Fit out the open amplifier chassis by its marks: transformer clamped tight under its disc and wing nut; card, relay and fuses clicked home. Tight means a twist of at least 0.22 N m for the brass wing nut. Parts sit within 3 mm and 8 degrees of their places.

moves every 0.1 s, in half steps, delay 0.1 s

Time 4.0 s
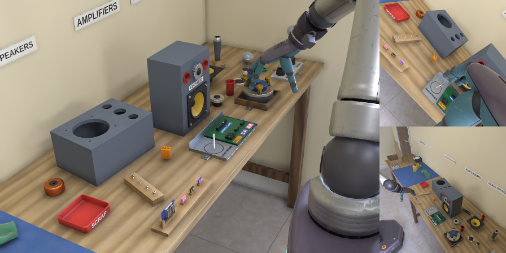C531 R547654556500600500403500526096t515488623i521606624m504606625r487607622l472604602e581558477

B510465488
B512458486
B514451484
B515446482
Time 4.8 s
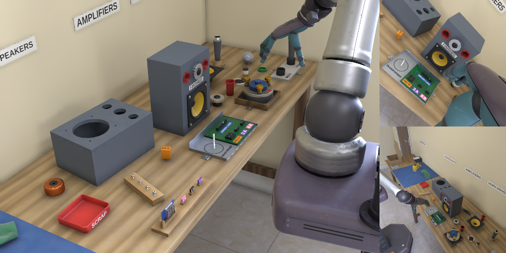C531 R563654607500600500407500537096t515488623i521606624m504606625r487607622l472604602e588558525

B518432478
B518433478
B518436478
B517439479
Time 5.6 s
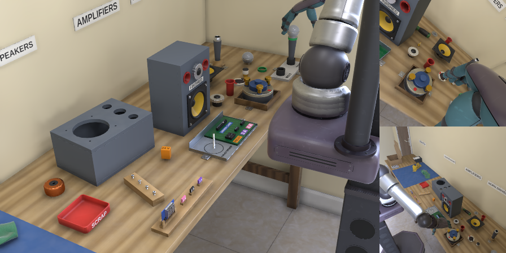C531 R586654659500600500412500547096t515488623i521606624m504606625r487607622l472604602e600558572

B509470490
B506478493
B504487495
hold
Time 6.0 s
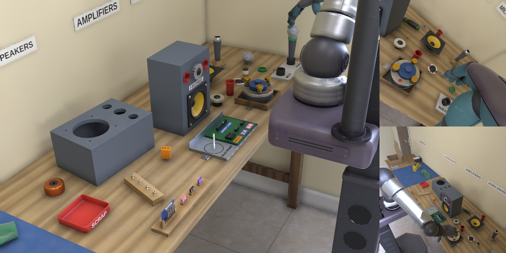C531 R592654672500600500413500549096t515488623i521606624m504606625r487607622l472604602e605557585

hold
hold
hold
hold
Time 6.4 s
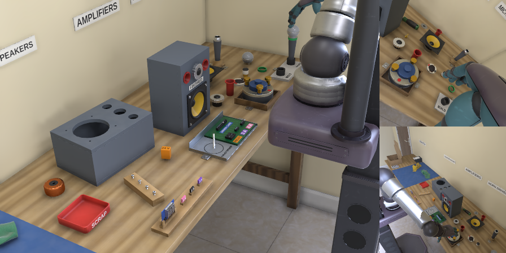C531 R592654671500600500413500550096t515488623i521606624m504606625r487607622l472604602e605557586

hold
hold
R494498495t500501500i500499500m500499500r500499500l500499500
R475494481t500512501i500488501m500488500r500488500l500491505
R447490464500498500500t500511501i500487501l500492504
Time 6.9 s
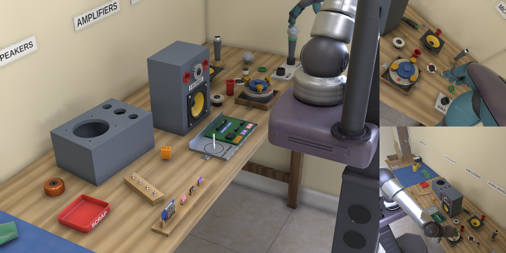C531 R592654672500600500413500550096t515489623i521604625m504606625r487606622l472603603e605557586

R418486446t500513501i500488501m500488500r500489500
R397484431500496500500t500506500i500495500m500495500l501496502
R385482424500496500500t500505500i500497500m500495500r500495500l500497501
R383482421500496500500t500514500i500493500m500496500
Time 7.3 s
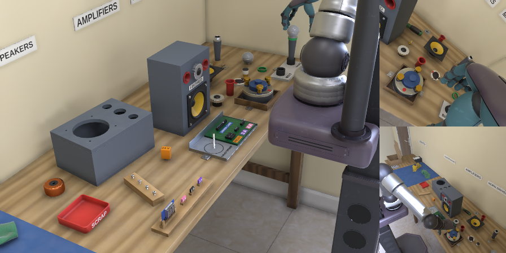C531 R581652665500600500413500549074t515502624i521591626m504593625r488593622l473593608e600553581

R380480420500496500500t500501500i500499500m500498500
R382482419500496500500i500501500
R380482420500494500500
R382482419
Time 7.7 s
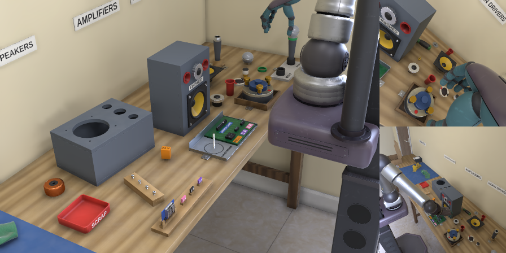C531 R559649650500600500412500547068t515506624i521589626m504589625r488590622l472592608e589545568

R380480420500496500500
R382480419500496500500
R381482422498496501500
R383482421498496501500
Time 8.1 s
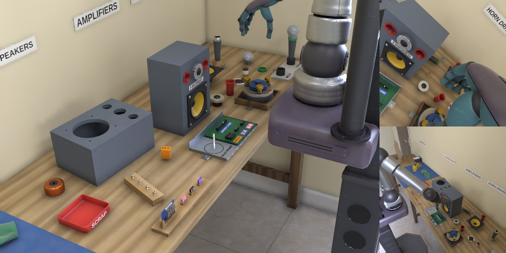C531 R542646639500600500411500545070t515505624i521589626m504590625r488590622l472592608e583543560

R381482422501496502500
R383482421501496502500
R383484421501496502500
R383486421500496500500
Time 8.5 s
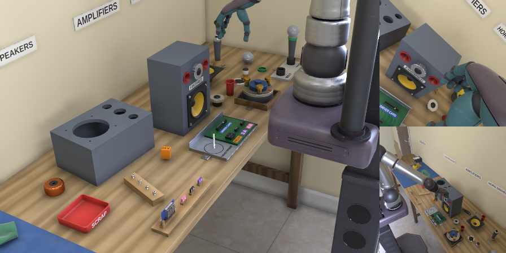C531 R522643626500600500410500543070t515505624i521589626m504590625r488590622l472592608e578541551

R381490422500496500500
R381498422498496501500
R381504422500496503500
R383512424500496503500
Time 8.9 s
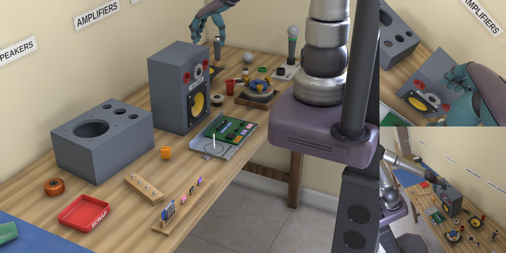C531 R500642611501600500408501540070t515505624i521589626m504590625r488590622l472592608e576541550

R384518425501496502500
R387526426501496502500
R388532427500496503500
R389538426500496503500
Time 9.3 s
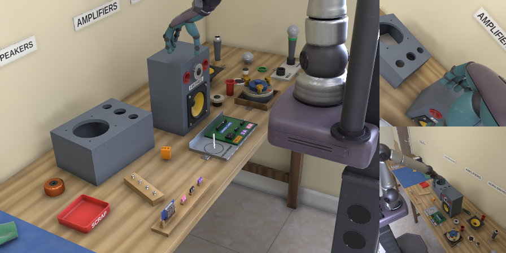C531 R483645600501600500408500538070t515505624i521589626m504590625r488590622l472592608e573542557

R391544425498496501500
R391548425500496500500
R391552425500496500500
R391554425501496502500e385532486
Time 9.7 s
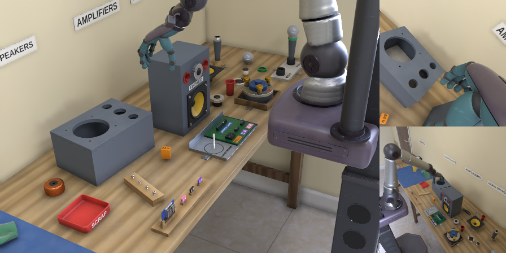C531 R465652589500600500407501536070t515505624i521589626m504590625r488590622l472592608e558545562

R393556424501496502500
R394556426501496502500
R394556426501496502500
R393556428501496502500
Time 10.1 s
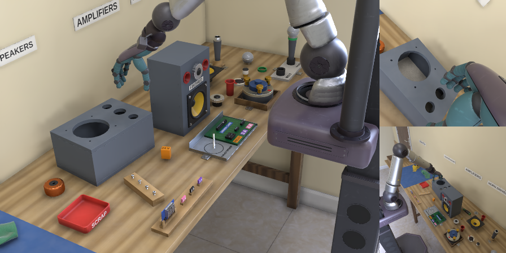C531 R444662575501600500406501534070t515505624i521589626m504590625r488590622l472592608e534553557

R393556428500496503500
R393554428498496501500
R393554428498496501500
R394554430500496500500
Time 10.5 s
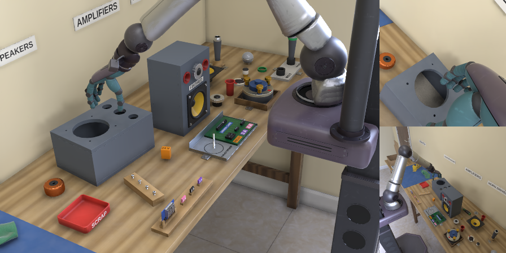C531 R428671564500600500405500532070t515505624i521589626m504590625r488590622l472592608e522560552

R394556430501496502500
R394556430501496502500
R394556430
R396556429500496503500
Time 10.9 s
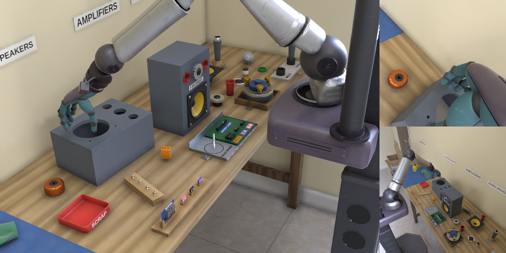C531 R410680552501600500404501529070t515505624i521589626m504590625r488590622l472592608e508574547

R401562433500496503500
R410570439500496503500
R434576456
R463574475
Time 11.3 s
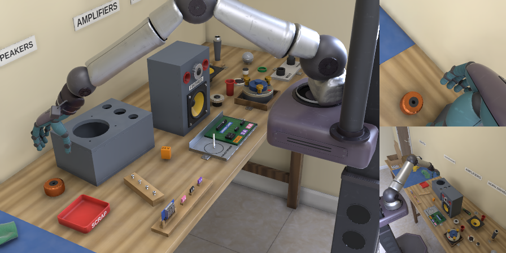C531 R393691541501600500404500527070t515505624i521589626m504590625r488590622l472592608e496593543

R486554490500498500500
hold
R500510500
hold
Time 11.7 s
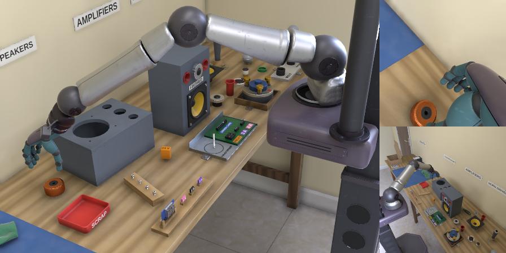C531 R388701537501600500403501526070t515505624i521589626m504590625r488590622l472592608e492605541

hold
hold
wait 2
R506494501
hold
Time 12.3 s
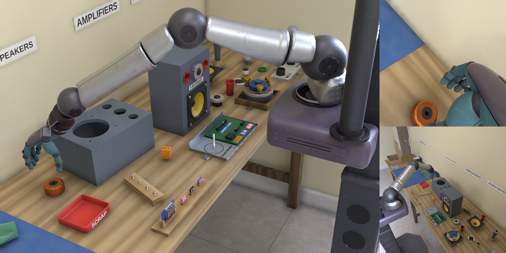C531 R388701538501600500403501526070t515505624i521589626m504590625r488590622l472592608e492605541

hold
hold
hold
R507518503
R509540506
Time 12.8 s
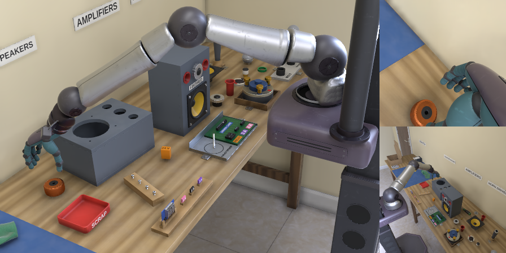C531 R388701538501600500403500526070t515505624i521589626m504590625r488590622l472592608e492604541

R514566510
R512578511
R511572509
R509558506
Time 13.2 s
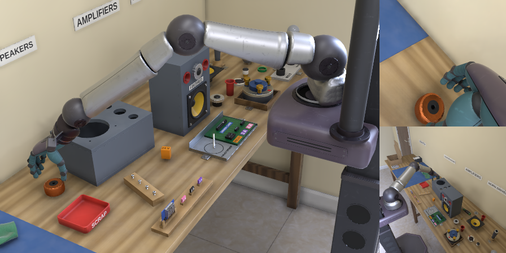C531 R390713539501600500403501526070t515505624i521589626m504590625r488590622l472592608e490611540

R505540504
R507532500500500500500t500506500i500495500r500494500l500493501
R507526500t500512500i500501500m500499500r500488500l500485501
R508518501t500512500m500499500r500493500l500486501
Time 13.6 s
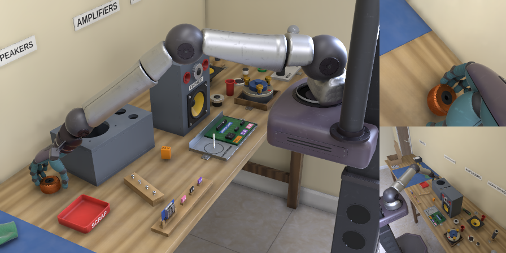C531 R389718539499600500403499526070t515507624i521589625m504594625r487589622l472587609e490615540

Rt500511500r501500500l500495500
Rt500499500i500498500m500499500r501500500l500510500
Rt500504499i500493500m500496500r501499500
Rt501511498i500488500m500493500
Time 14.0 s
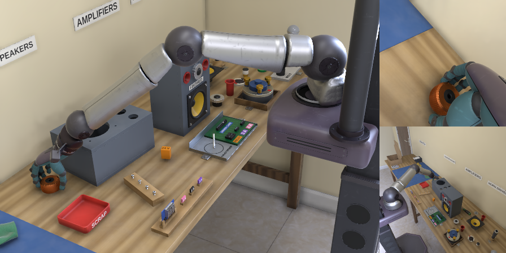C531 R389719540500600501403500526061t515517624i521591625m504595625r487590622l472584610e490616540

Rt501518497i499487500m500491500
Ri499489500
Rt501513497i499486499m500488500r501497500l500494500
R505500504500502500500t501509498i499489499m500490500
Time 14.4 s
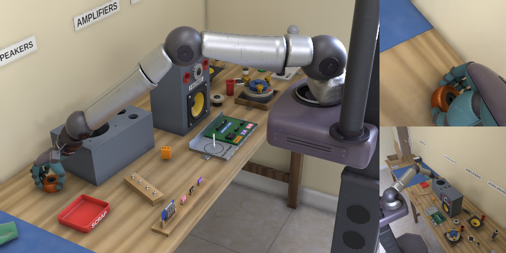C531 R390720539500600500403500526044t516528623i521582626m504590625r487589622l472587610e490616540

R500500507500506500500t500496501i500497500m500494500r500499500l500499500
R496500512500510500500t499482502i500506500m500499500r500501500l500507499
R493500515500512500500t499478501i500509500m500501500r500502500l500508499
R493500515500514500500t499480500i500509500
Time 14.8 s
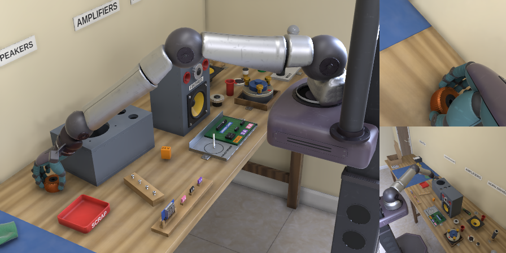C531 R389720541500600500405500530058t515513625i521585626m504588625r487589622l472590609e489618539

R492496513500512500500t500490500
R494496512500512500500t500497500
R494496512501512502500
R495496511t500511500i500489500m500488500r500488500l500488501
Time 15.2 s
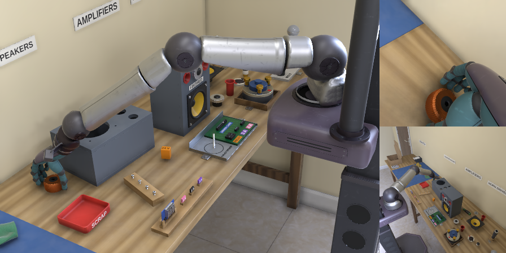C531 R387720543500600500407500537071t515504625i521590626m504589625r487590622l472591609e489620539

R496498505t500511500
R500498503500502500500t500511500i500490500m500488500r500488500l500489500
Rt500496500i500495500l500498499
Ri500495500m500499500r500495500l500497500
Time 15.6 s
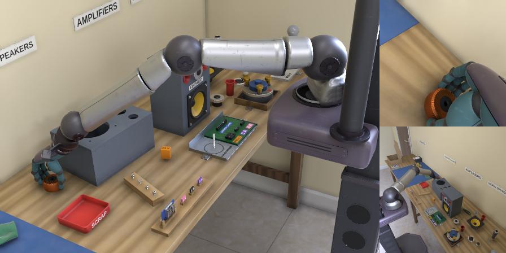C531 R387720544500600501408500539053t515511625i521578626m504578626r487577622l472578610e489621538

Rt500499500i500499500r500495500l500496500
Rt500511499i500496499m500497499
Rt501521498i500492498m501495498r500499500l500498500
Rt501527496i499488498m501492498r500499500l500499500
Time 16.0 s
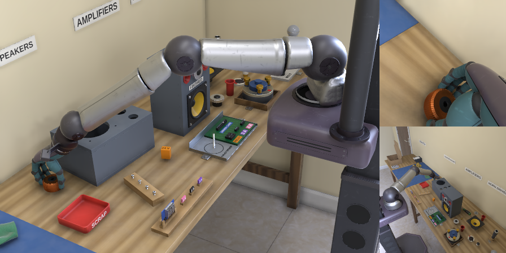C531 R387720544500600501408500539051t515510625i521575625m504577625r487572622l472574609e489621538

Rt501528495i499487497m501491498
Rt501530494i499484497m500488498r500497500l500497500
Ri499483496m500487497r500496500l500496500
Rr500496499
Rr500496499
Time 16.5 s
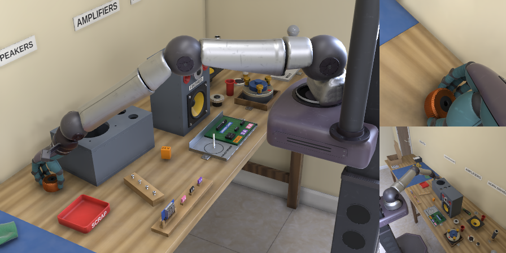C531 R387720544500600501408500539048t516512624i521574625m504577625r487571622l472572609e489621538

hold
hold
R503486500
R503472500
R503442500
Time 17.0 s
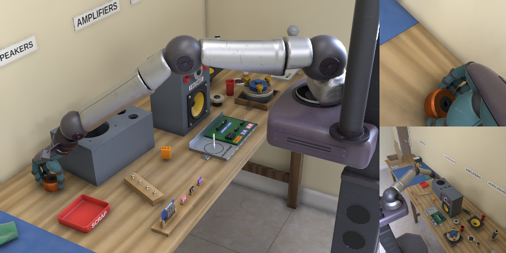C531 R387719544500600501408500539048t516512625i521574625m503576625r487570622l472570609e489620538

R503412500e506438513
R504384499
R503366500
R503358500
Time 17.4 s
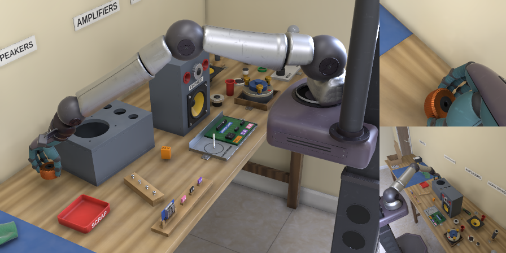C531 R387706544500600501408500539048t516512625i521574625m503576625r487570622l472570609e490612540

R503360500
R504380499
R504404499
R506440501
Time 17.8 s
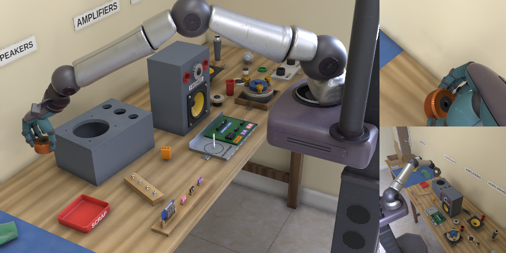C531 R387685544500600501408500539048t516512625i521574625m503576625r487570622l472570609e494598541

hold
hold
hold
hold
R503494500 B500497500
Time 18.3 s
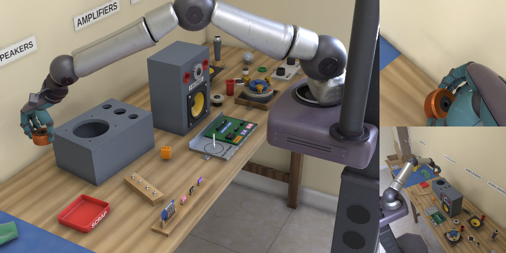C531 R387680544500600501408500539048t516512625i521574625m503576625r487570622l472570609e496594542

B501489500
Rt500530494i500484497r501496499 B502477500
B503464500
B504453499
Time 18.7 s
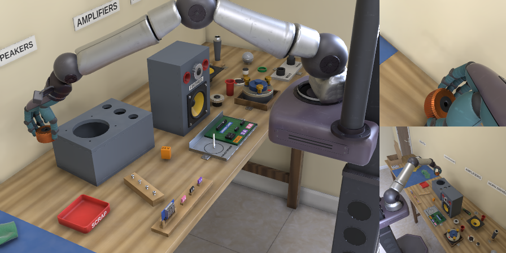C531 R390680551500600501408500539048t516512625i521574625m503576625r487570622l472570609e500594550

B505445499
B506440500
B506437500
B506437500
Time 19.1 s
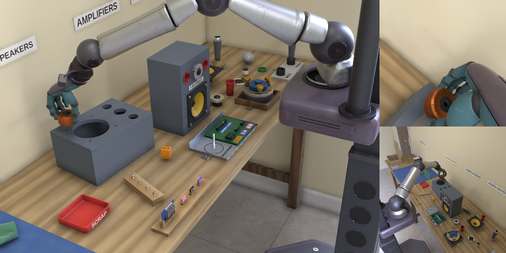C531 R401680575500600501408500539048t516512625i521574625m503576625r487570622l472570609e510594573

B505439500
B505443500
B504449499
B504457499
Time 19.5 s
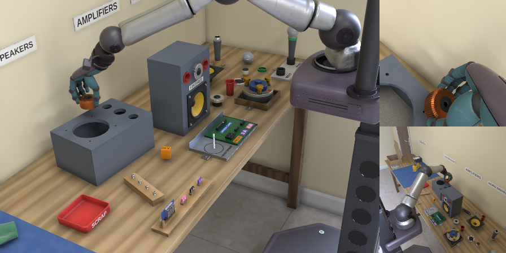C531 R412680598500600500408500539048t516512625i521574625m503576625r487570622l472570609e521594596

B503468500
B502480500
hold
hold
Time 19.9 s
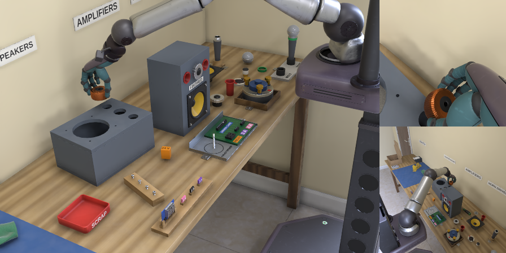C531 R416680608500600500408500539048t515512625i521574625m503576625r487570622l472570609e525594605

hold
hold
hold
hold
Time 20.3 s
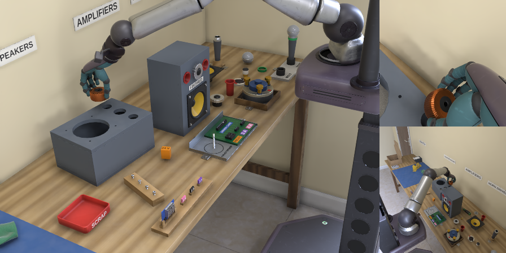C531 R416680607500600501408500539048t516512625i521574625m503576625r487570622l472570609e525594604

hold
hold
R531496485500498500500
R561496472
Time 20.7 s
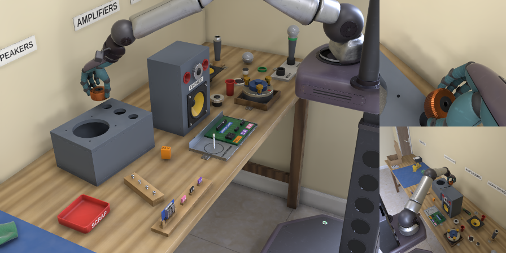C531 R416680607500600501408500539048t516512625i521574625m503576625r487570622l472570609e525594605

R596494452500496500500
R619494443500496500500
R630496435500494500500
R633498436500494500500
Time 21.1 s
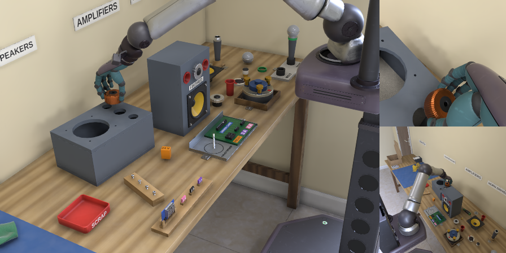C531 R431680599500600501407500537048t516512625i521574625m503576625r487570622l472570609e531582599

R636498436499494498500
R638502442499494498500
R640510455499494498500
R641522471502494499500
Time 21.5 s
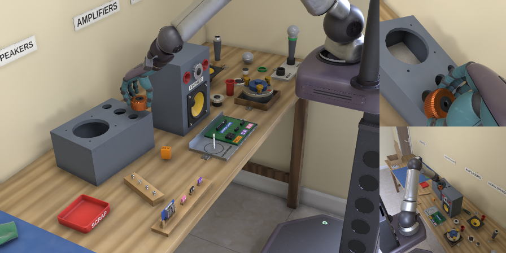C531 R456681588500600500406500533048t515512625i521574625m503576625r487570622l472570609e547567584

R643536487502494499500
R644544499499494498500
R644548506499494498500
R643548509499494498500
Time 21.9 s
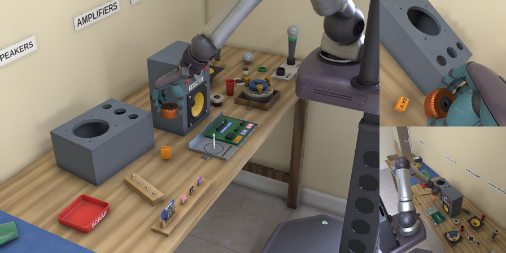C531 R476687586500600500405500530048t515512625i521574625m503576625r487570622l472570609e556565572

R641548509500494500500
R633546509500494500500e564558386
R609546509e549564402
R579544508e529564426
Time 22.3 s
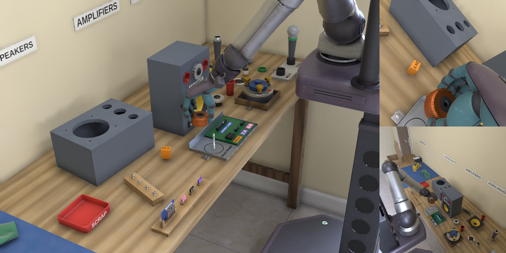C531 R500696588500600500404500527048t515512625i521574625m503576625r487570622l472570609e569575549

R545532505e513544456
Re503524483
hold
hold
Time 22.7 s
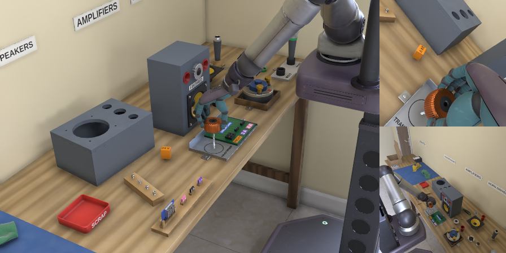C531 R506700588500600500404500526048t515512625i521574625m503576625r487570622l472570609e571581543

hold
hold
R502512503
R502524506
R503530508
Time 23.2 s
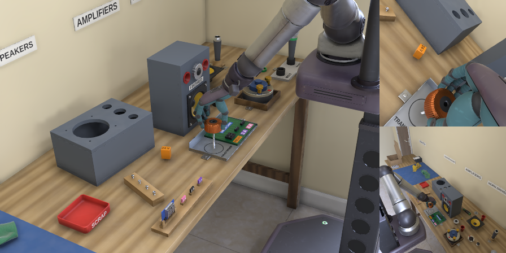C531 R506701588500600500404500526048t515512625i521574625m503576625r487570622l472570609e570581543

R503526505
R502522503
R501522502
R501528502
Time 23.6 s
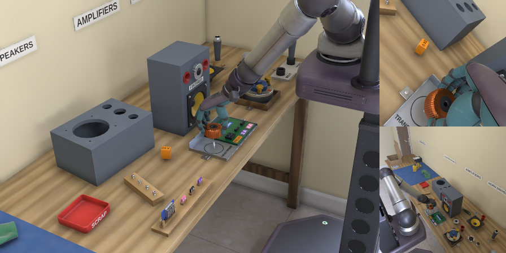C531 R506707589500600500404500526048t515512625i521574625m503576625r487570622l472570609e567588540

R503536500
R503542500
R503544500
R501538502
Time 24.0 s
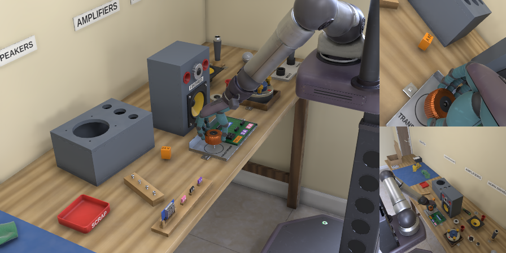C531 R506713589500600500404500526048t515512625i521574625m503576625r487570622l472570609e566594537

R501532502
R502524503e498536487
R503516500e500528493
R503508500
